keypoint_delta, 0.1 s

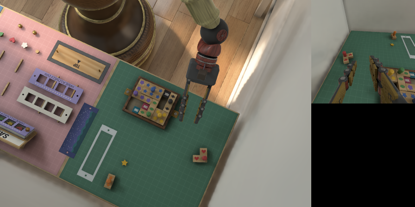R 119 1199 231, -22 57 -79, -97 -1 26, 36. Base. Camera 1310, 1 98 22, 100 -1 0

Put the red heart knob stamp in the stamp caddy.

R535501458501503500486503510 B500500500
